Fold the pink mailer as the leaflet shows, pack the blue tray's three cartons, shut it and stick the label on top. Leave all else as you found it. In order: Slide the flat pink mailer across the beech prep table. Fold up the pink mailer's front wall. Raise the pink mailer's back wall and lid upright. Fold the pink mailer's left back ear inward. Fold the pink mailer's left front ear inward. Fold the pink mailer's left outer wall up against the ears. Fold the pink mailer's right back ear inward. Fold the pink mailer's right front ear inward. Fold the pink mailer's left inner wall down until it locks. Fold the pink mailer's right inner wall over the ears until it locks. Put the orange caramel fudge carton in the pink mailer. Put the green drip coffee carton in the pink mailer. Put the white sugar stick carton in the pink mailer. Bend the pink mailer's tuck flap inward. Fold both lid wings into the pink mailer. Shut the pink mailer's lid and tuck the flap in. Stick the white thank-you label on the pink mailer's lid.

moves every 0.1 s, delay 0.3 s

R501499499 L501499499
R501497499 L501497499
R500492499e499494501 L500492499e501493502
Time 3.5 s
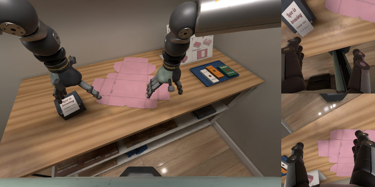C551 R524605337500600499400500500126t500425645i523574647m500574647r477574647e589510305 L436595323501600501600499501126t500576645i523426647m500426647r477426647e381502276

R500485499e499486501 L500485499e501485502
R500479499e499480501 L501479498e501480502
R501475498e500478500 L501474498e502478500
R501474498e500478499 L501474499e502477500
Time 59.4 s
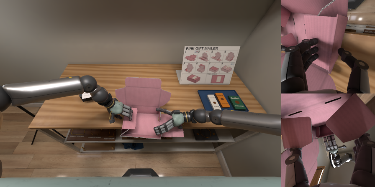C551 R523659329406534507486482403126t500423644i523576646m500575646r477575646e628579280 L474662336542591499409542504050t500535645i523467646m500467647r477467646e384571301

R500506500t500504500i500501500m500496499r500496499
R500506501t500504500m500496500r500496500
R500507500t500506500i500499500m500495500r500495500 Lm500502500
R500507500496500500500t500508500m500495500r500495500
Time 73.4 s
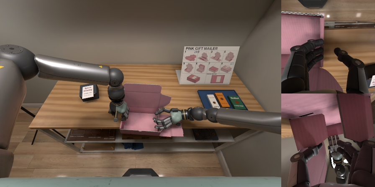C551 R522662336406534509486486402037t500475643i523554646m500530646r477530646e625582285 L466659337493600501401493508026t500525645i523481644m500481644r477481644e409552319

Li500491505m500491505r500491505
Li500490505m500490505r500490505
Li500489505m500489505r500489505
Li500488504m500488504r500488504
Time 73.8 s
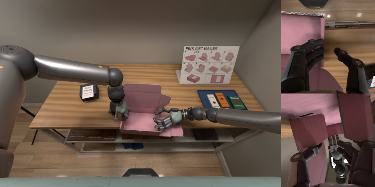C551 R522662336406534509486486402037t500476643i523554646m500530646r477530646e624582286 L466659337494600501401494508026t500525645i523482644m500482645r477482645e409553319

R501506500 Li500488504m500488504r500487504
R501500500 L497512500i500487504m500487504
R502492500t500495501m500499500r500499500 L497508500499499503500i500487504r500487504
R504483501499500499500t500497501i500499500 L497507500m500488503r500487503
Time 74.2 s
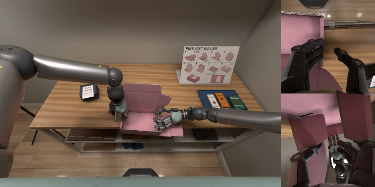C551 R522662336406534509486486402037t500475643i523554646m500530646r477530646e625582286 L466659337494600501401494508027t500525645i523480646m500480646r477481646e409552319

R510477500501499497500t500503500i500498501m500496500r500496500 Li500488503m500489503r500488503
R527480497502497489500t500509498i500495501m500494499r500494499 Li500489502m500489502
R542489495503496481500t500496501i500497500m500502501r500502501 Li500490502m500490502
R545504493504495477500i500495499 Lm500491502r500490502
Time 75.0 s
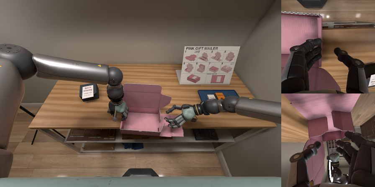C551 R541657333420559506488494401041t500471645i523548647m500530647r477530647e633567277 L465658336492600500401492508032t500525645i523476648m500475647r477476647e409552318

R485517499t500501499i500500499r500499499e490505517 Lm500493502
R474510502500500499500t500499500i500493500r500500499e488506519 Li500494501m500493502
R469506503t500499500e487507519 Lm500493501r500492502
R467503503t500499500 Li500495501
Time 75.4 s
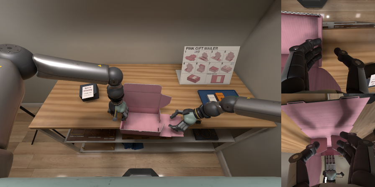C551 R546668330433574505493500400044t500468645i523536646m500530647r477531647e633566279 L465658336492600500401492508031t500525645i523475647m500476647r477476647e409552319

R468500503
R472499502 L500506500i500496501
R479500501r500500501 L500503500r500491502
R499500500 L500499500i500497501m500494502
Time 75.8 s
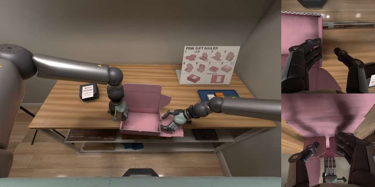C551 R533670331433574505493500400044t500468645i523531646m500530647r477530646e627569287 L465658336492600500401492508031t500525645i523475647m500476647r477477647e409552318

R520499498 L500493499i500500501m500498501r500492502
R538499495498502501500 L500487498i500504499m500505499r500496501
R545498492494506502500t500498500i500502500m500502500r500502500 L502484498501500500500t500498500r500505499e501488500
R539497492487512503500i500503500m500503499 L512490498502500495500t500497500i500507499m500508499r500509498
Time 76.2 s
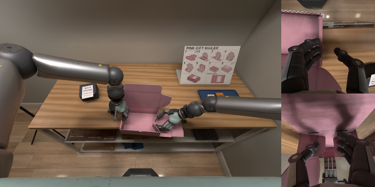C551 R529670330433574505493500400044t500468645i523530646m500530647r477530647e624570289 L466658336492600500401492508037t500525645i523472648m500470648r477471648e410551317

R528496493481516504500t500498500 L524497499503500489500r500509499
R522496493478519505500m500502500r500501500 L535504501504501483500t500497499i500502499m500502499r500503499
R520495493478520505500 L544510502505501480500t500493498i500503499m500504499r500504499
R521495493477521505500 L541525501504501484500t500499500i500501500m500501500r500502500
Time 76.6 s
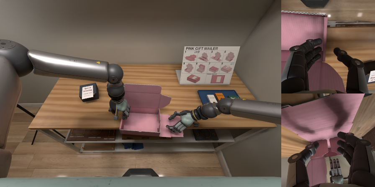C551 R545670328431572503480486403047t500467645i523532646m500532646r477532647e631568280 L469653336496600502400496507029t500523645i523478647m500477647r477475647e408548318

R521495492477521505500 L530538500503501491500e512531503
R520495492477521506500 L519541500t500503501e517527504
R520496492478520506500 L511536500
R520495493478520505500 L504526500
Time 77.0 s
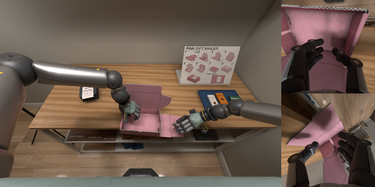C551 R555668325427568501456453424050t500466645i523533646m500533647r477532647e635567273 L487661337520598508402519509022t500519644i523480646m500480647r477479647e406557316

R520495492477521505500 L500518499
R520495491477521506500 L499512498
R519495492478519505500 L499509498
R516496494482516504500
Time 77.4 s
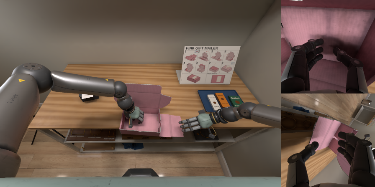C551 R564665322422562502442429461050t500466645i523533646m500533647r477532647e638567265 L491674337521597508403520510024t500521645i523480646m500480647r477480647e412567317

R511498497487512503500
R506499499493506502500 Lt500504502
Lt500505503
hold
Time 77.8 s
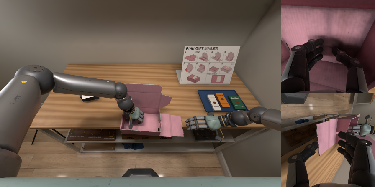C551 R572664320419558506442419499050t500466645i523533646m500533647r477532647e640566260 L491676338521597509402520510022t500519643i523480646m500480647r477480647e413568318

Lt500506503
Lt500507504
hold
R499499500 Lt500507504
R498499500 L500508498t500508504
hold
R499499500 Lt500508503
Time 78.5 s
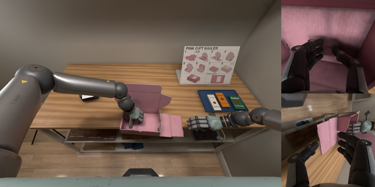C551 R573664320418557506443418504050t500466645i523533646m500533647r477532647e640566259 L491675338520598509402519510023t500519644i523480646m500480647r477480647e413568318

Lt500509503
hold
R499504500 Lt500510503
R497511500
R494520500e495508513
R492528501e493512518
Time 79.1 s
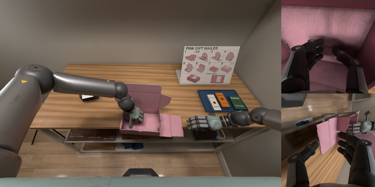C551 R573664320418557506443418504050t500466645i523533646m500533647r477532647e640566259 L491675338520598509402519510023t500520644i523480646m500480647r477480647e413568318

R486528502 Lt500510504
R479521502
R473511502 Lt500511504
R470502502
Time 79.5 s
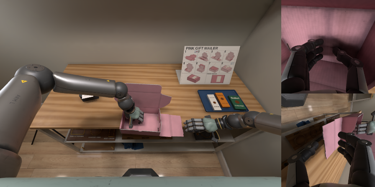C551 R570673321418557506443418504050t500466645i523533646m500533647r477532647e638569264 L491675338520598509402519510023t500520644i523480646m500480647r477480647e413568318

R475491502
R483479501500500501500
R490467503501500503500 Lt500512504
R491457505501500507500
